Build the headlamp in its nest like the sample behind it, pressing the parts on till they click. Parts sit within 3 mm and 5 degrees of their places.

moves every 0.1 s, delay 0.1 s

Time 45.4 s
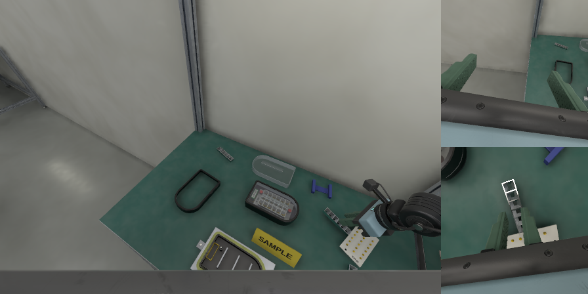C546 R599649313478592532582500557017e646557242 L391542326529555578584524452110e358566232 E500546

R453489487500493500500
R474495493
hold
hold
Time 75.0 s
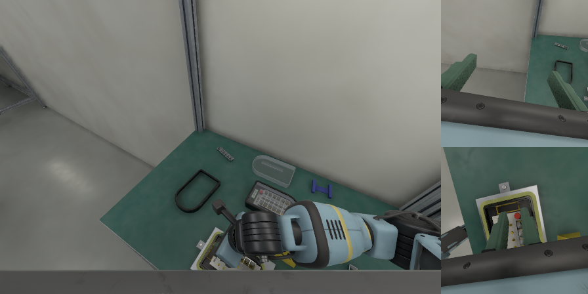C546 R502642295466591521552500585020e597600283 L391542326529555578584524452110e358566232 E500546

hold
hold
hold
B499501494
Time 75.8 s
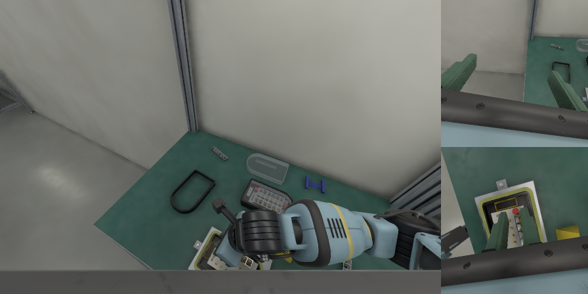C546 R502641295466591521552500585020e597600285 L391542326529555578584524452110e358566230 E500546

B494511443
B494513436
B494514431
B494514426
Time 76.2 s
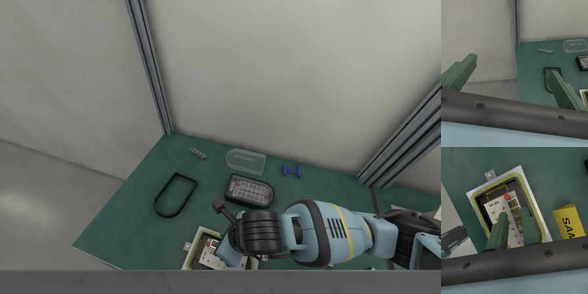C545 R502641295465591521552500585020e596600287 L391542326529555578584524452110e358566228 E500546

B493514423
B493515422
B493515423
B493514426
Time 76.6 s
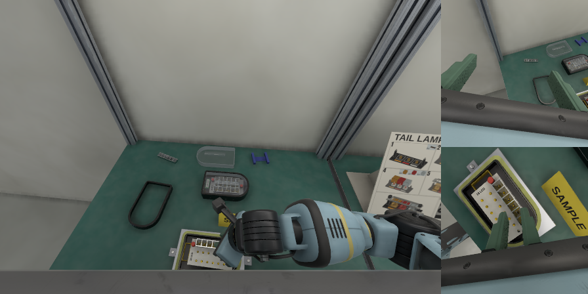C546 R502641295465591521552500585020e597600284 L391542326529555578584524452110e358566232 E500546

B494514429
B494513435
B495511442
B496509451
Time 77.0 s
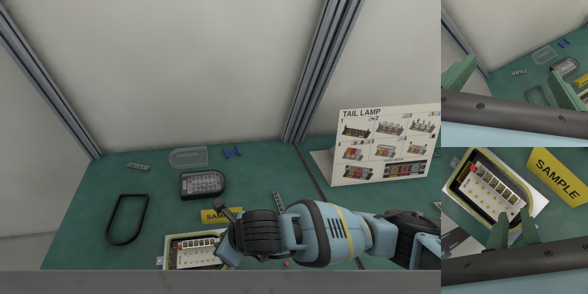C546 R502641295465591521552500585020e597600286 L391542326529555578584524452110e358566229 E500546

B496507460
B497505470
B498504481
hold
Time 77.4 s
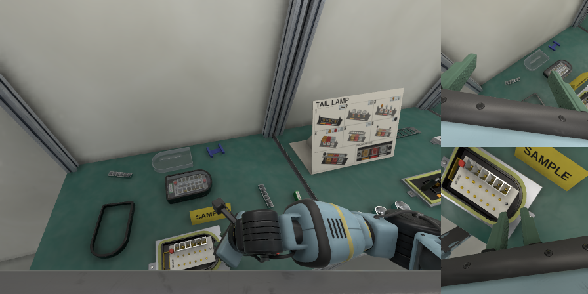C546 R502641295465591521552500585020e597600284 L391542326529555578584524452110e358566231 E500546

hold
hold
hold
hold
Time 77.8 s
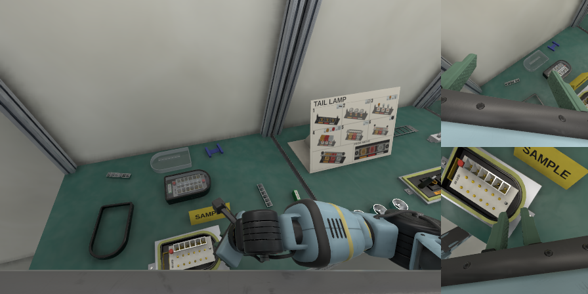C546 R502642295465591521552500585020e597600283 L391542326529555578584524452110e358566231 E500546

hold
R507501509500504500500
R515503518500508500500
R522504528500512500500
R528504535500516500509
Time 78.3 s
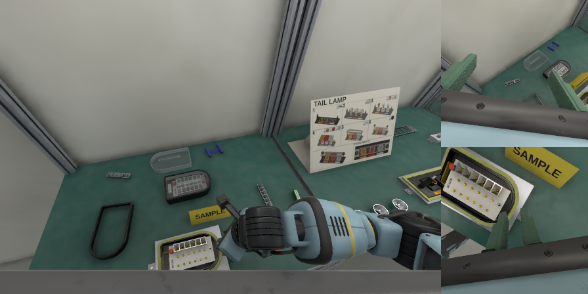C546 R507642300467592524559500581020e601599282 L391542326529555578584524452110e358566232 E500546

R532504539501518500500
R533504541501519500514
R534504541501520501500
R534504541500520501504e512492497
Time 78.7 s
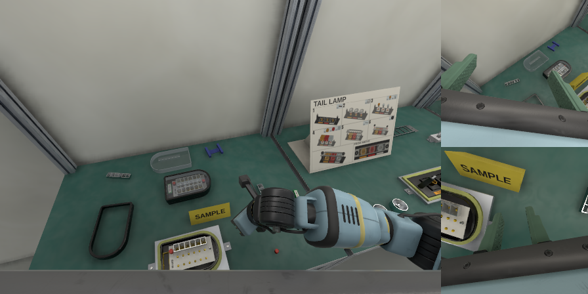C546 R519644315474591531576500565035e607597280 L391542326529555578584524452110e358566232 E500546

R534505541500519500500
R533505541501518500500
R531507537501515500500
R528508534501513500500
